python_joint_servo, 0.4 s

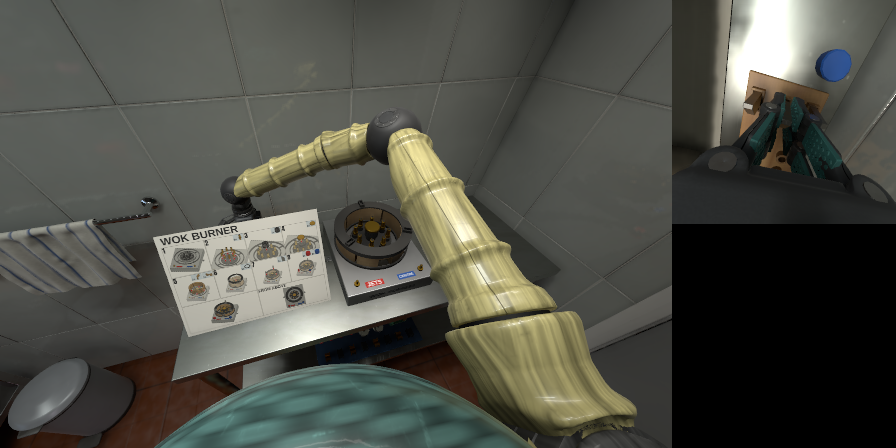R joints 104 2 60 84 -71 -63 -24, 739 200 50, 0 0 -100, 99 12 0, 9. Torso joints 677. Base. Camera 132 -13 680, 71 -11 -69, -16 -99 0
arm.servo_j([1.818, 0.035, 1.050, 1.458, -1.231, -1.108, -0.416])
arm.gripper.move(0.009)
torso.move(0.677)
base.move(0.000, 0.000, 0.000)

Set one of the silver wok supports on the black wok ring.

arm.servo_j([1.883, 0.170, 1.052, 1.562, -1.225, -1.132, -0.460])
arm.gripper.move(0.000)
